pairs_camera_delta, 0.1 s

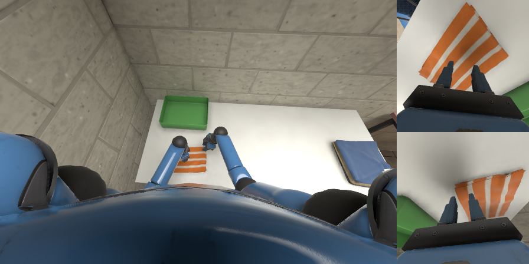R 44 103 949, -35 43 83, -6 88 -48, 29. L -96 161 895, -1 47 88, -52 -76 40, 44. Base. Head 5 62. Camera 944, 0 -47 -88

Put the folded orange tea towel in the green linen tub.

R: position x=-4 y=-3 z=+2 rotation rx=-1.0 ry=+2.8 rz=-3.2 grip=+6 | L: position x=-22 y=-19 z=+14 rotation rx=+0.0 ry=+3.3 rz=+8.4 | base forward=+0 left=+0 turn_left=+0.0
